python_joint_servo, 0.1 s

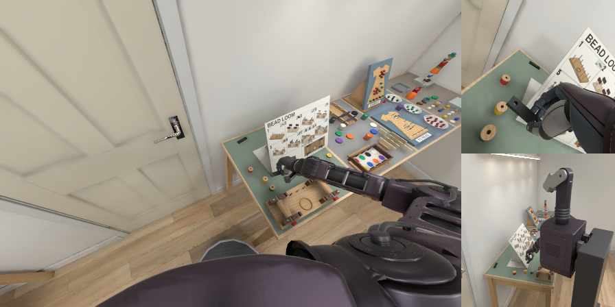R joints 28 68 -66 104 27 -33 52, 429 -291 115, 0 0 -100, 99 17 0, 13, tips 13 25 105, 20 51 105, 5 50 105, -9 36 47, -18 35 42. Torso joints 836. Base. Head -8 55. Camera 123 -13 747, 57 -8 -82, -14 -99 0
arm.servo_j([0.481, 1.191, -1.153, 1.811, 0.463, -0.571, 0.910])
arm.gripper.move(0.013)
arm.move_thumb(0.013, 0.025, 0.105)
arm.move_index(0.020, 0.051, 0.105)
arm.move_middle(0.005, 0.050, 0.105)
arm.move_ring(-0.009, 0.036, 0.047)
arm.move_little(-0.018, 0.035, 0.042)
torso.move(0.836)
base.move(0.000, 0.000, 0.000)
head.move(-0.140, 0.959)

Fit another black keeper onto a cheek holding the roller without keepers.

arm.servo_j([0.409, 1.239, -1.139, 1.893, 0.387, -0.555, 0.956])
arm.gripper.move(0.001)
arm.move_thumb(0.014, 0.044, 0.099)
arm.move_index(0.018, 0.040, 0.102)
arm.move_middle(0.005, 0.042, 0.101)
arm.move_ring(-0.009, 0.035, 0.047)
head.move(-0.143, 0.958)
